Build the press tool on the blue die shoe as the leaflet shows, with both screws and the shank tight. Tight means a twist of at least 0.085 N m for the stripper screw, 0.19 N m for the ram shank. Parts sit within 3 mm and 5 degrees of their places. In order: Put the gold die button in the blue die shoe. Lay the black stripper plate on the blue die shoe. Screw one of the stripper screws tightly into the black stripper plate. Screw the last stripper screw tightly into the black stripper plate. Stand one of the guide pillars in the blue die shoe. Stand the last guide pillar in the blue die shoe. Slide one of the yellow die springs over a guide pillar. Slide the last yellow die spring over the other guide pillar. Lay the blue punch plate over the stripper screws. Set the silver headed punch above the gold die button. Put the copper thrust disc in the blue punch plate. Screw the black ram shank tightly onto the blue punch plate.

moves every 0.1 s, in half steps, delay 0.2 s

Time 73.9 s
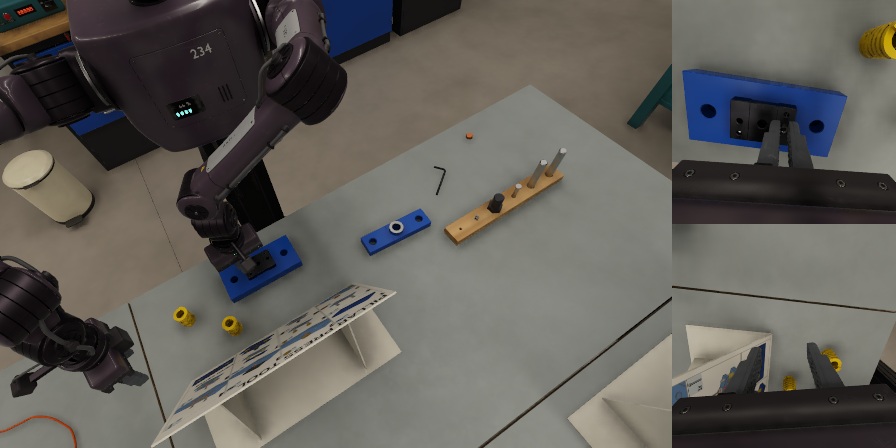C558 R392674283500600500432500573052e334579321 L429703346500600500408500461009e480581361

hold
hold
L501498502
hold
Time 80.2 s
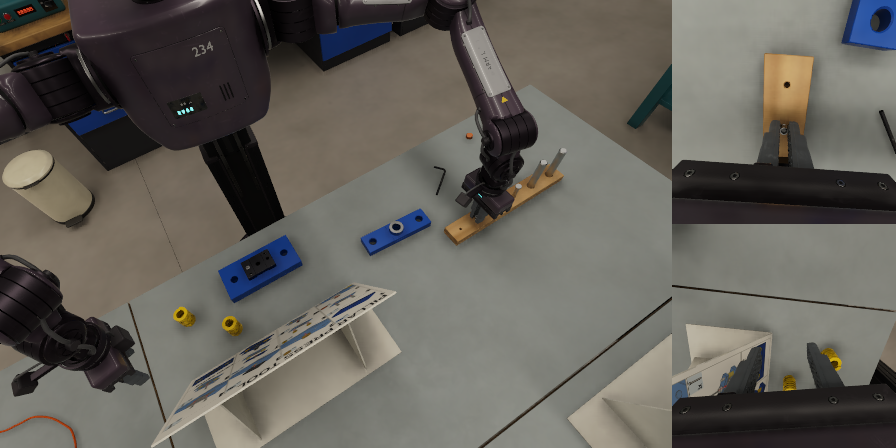C558 R393674283500600500432500573052e334579321 L570705377500600500449500586009e545598437

L471450498
L442456491500496500500
L416464486
L402472482502496499500
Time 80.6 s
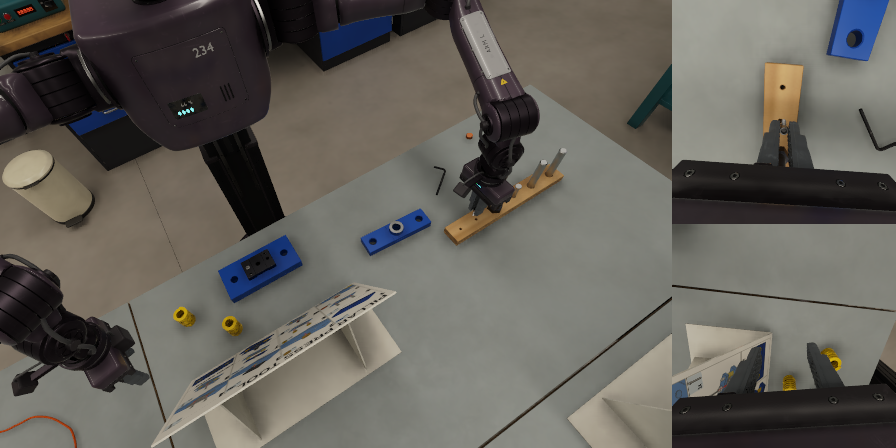C558 R393674283500600500432500573052e334579321 L563695376500600500448500585009e544596442

L395478480502494499500
L393482481
L393484481499496503500e502492471
Re503504497 L394488483499496503500e500488460
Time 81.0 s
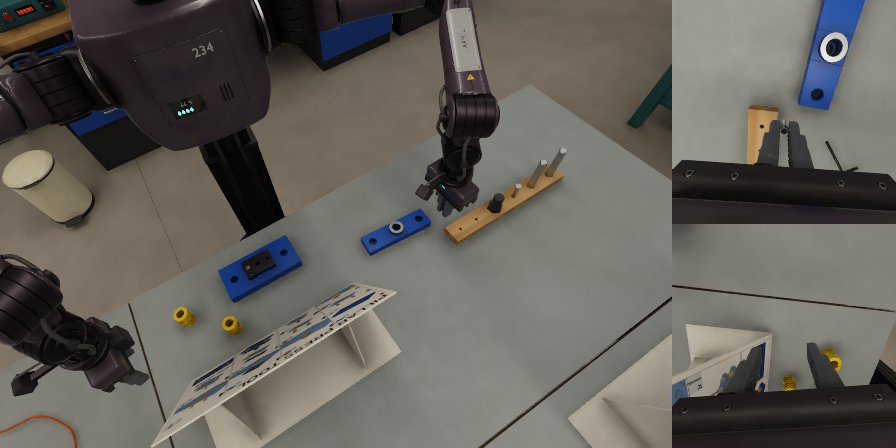C558 R393674283500600500432500573052e334579321 L541690372501600500445500584009e544596441

L393490481500496500500
L393492481
L393492481501498502500
L394496483501496502500
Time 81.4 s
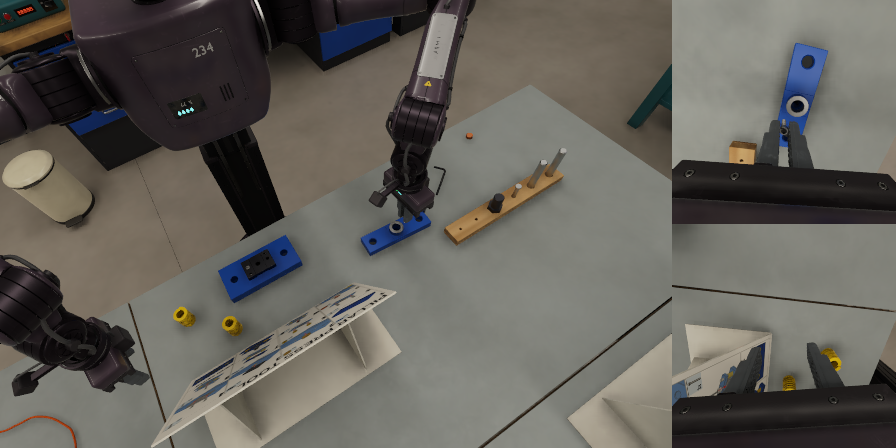C558 R393674283500600500432500573052e334579321 L518688367501600500443500582009e545594431

L394498483500496500500e486496414
L393498481498496501500e477488406
L393498481e466482400
L394500483501496502500e460484400
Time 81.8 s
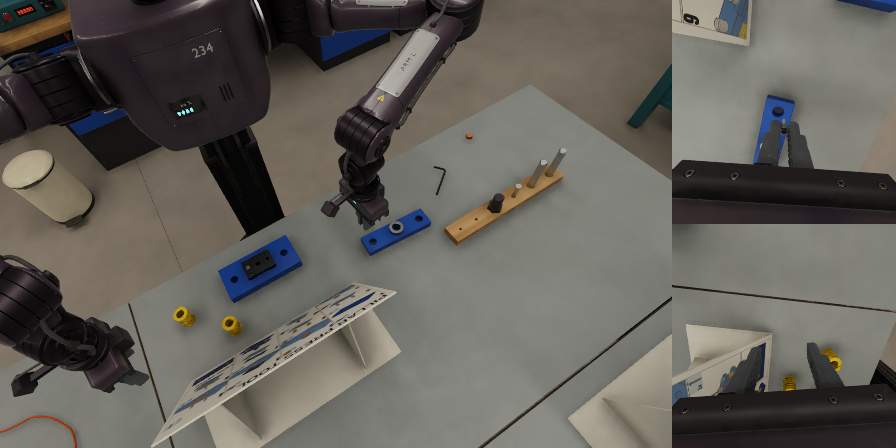C558 R393674283500600500432500573052e334579321 L495687363501600500440500580009e541593412

L394502483500496500500
L394504483498496501500e439506403
L396508482499496503500e428492407
L396510482501496502500e421492411
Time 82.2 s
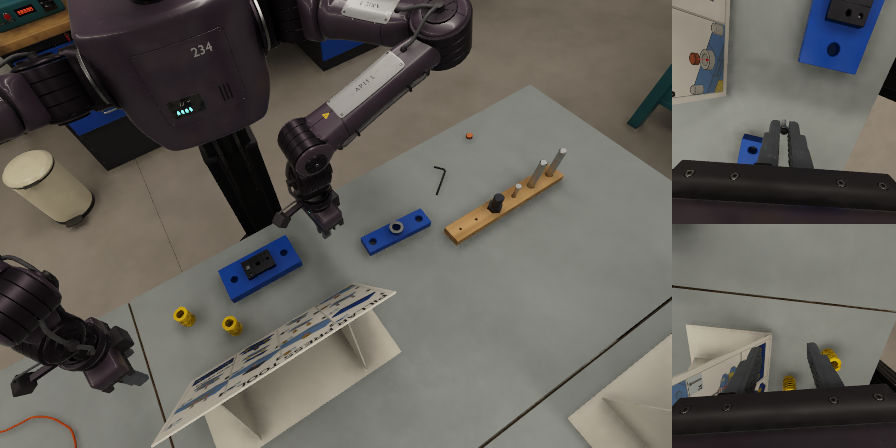C558 R392674283500600500432500573052e334579321 L471688358501600500438500579009e530591390

L398512482500496500500
L404520486498496501500
L417526487498496501500
L442528491
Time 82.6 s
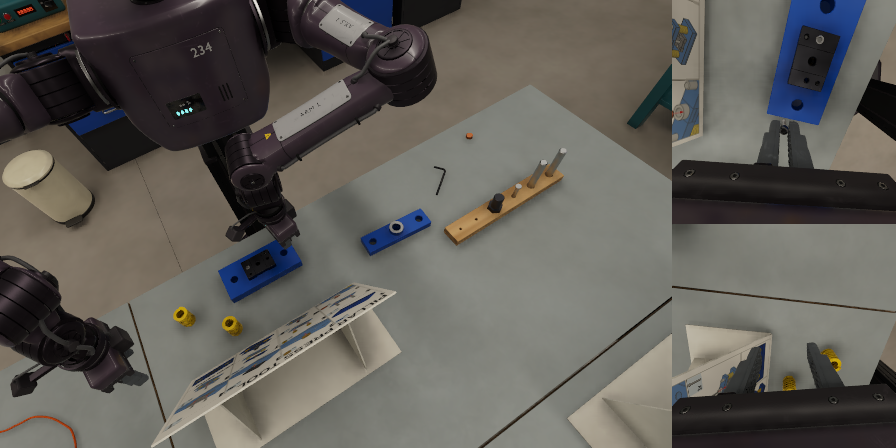C558 R392674283500600500432500573052e334579321 L448691354501600501436500577009e513593372

L467526497500498500500
L487516500
L498504501498498501500
hold
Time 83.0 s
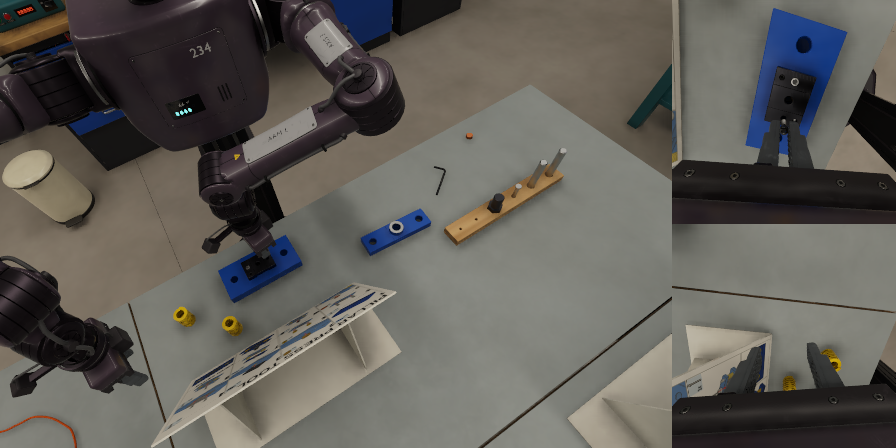C558 R392674283500600500432500573052e334579321 L439697352501600501434500575009e504598367

hold
hold
hold
L503500503
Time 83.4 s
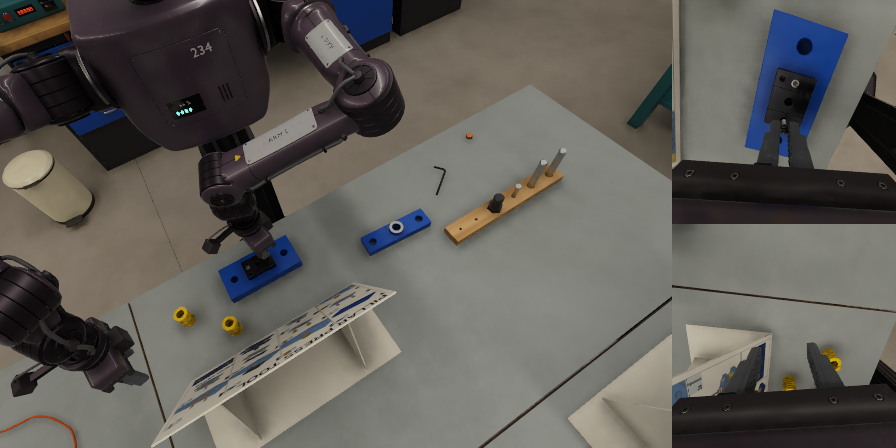C558 R392674283500600500432500573052e334579321 L439697352501600500434500575009e504598367

hold
L504500505
hold
hold
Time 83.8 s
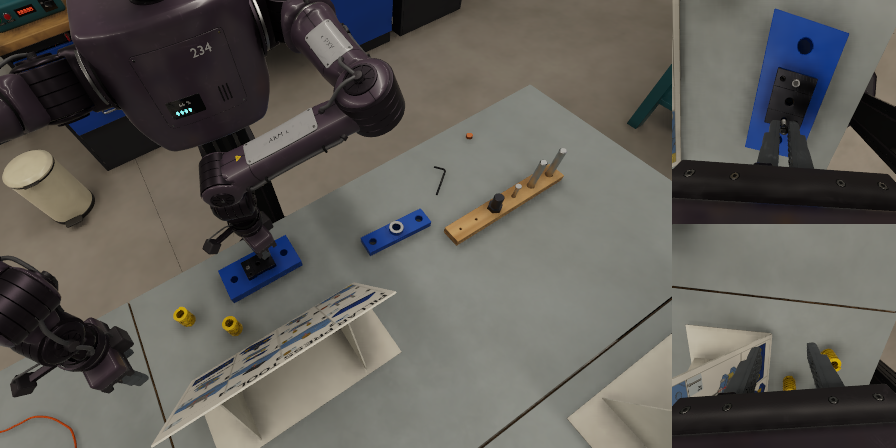C558 R392674283500600500432500573052e334579321 L440697352501600500434500575009e505598367

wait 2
L501500502501502502500
L501504502
L501508504
L501508504
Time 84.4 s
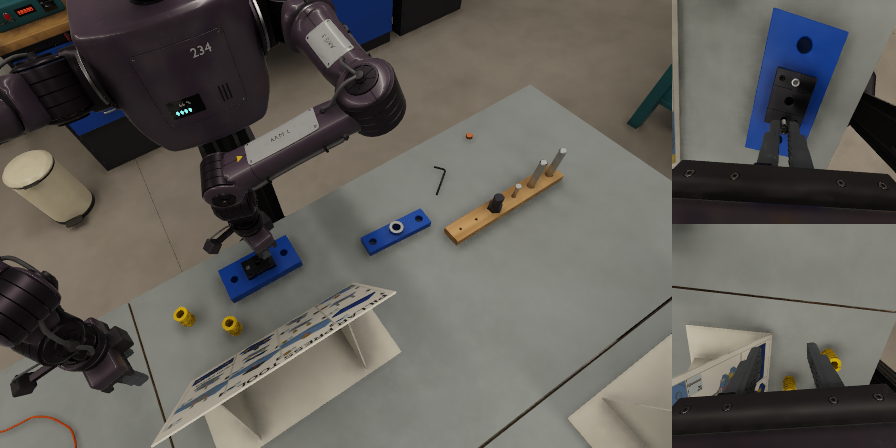C558 R392674283500600500432500573052e334579321 L440697352500600501434500576009e505598367

L501508502
L501510502
L501510504
L501508504
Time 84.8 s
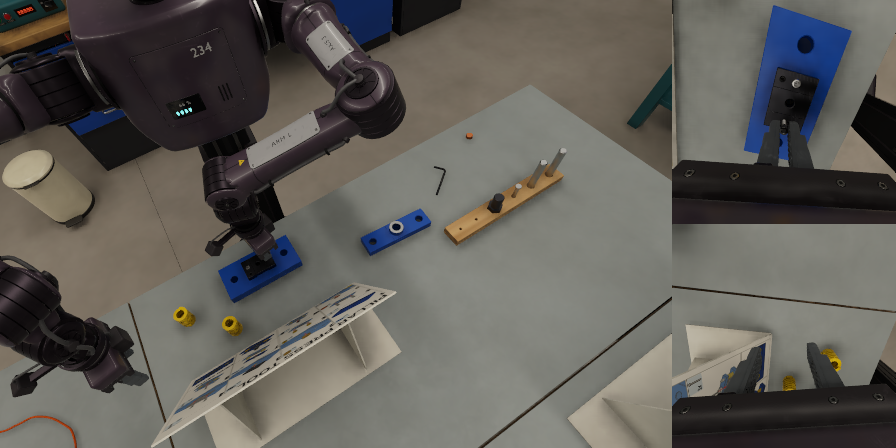C558 R392674283500600500432500573052e334579321 L440700352500600501434499575009e505600367

L501508502
L501510502
L501510502e495502498
L499506504e495500498
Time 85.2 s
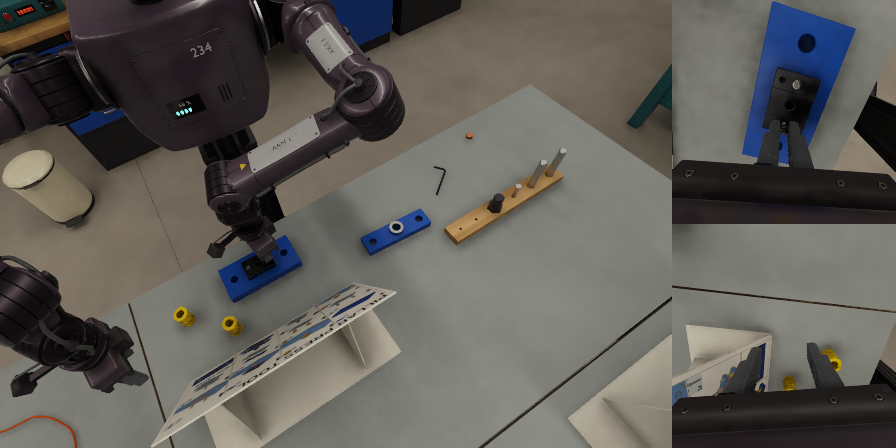C558 R392674283500600500432500573052e334579321 L440702352500600501434500575009e504601367

Le497500499
hold
hold
L501504502500546500500
L501504502500592500500
